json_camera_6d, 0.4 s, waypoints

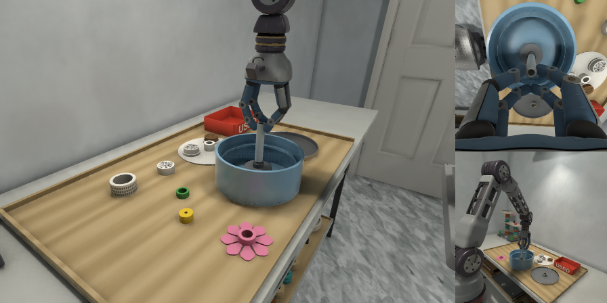R 82 -64 602, -1 90 44, -88 -22 42, 11, tips 19 -13 147, 18 14 147, -18 4 144, -18 -7 144. Base. Camera 362, 1 -90 -44
{"arm": {"position": [0.082, -0.064, 0.602], "rotation": [-0.472, 0.379, -0.796, -0.881, -0.216, 0.420], "gripper": 0.011, "thumb": [0.019, -0.013, 0.147], "index": [0.018, 0.014, 0.147], "middle": [-0.018, 0.004, 0.144], "ring": [-0.018, -0.007, 0.144]}, "base": [0.000, 0.000, 0.000]}

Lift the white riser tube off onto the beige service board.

{"arm": {"position": [0.066, -0.065, 0.604], "rotation": [0.427, 0.399, -0.811, -0.904, 0.181, -0.387], "gripper": 0.000, "thumb": [0.019, 0.000, 0.141], "index": [0.018, -0.005, 0.138], "middle": [-0.018, -0.006, 0.138], "ring": [-0.018, 0.004, 0.138]}, "base": [0.000, 0.000, 0.000]}
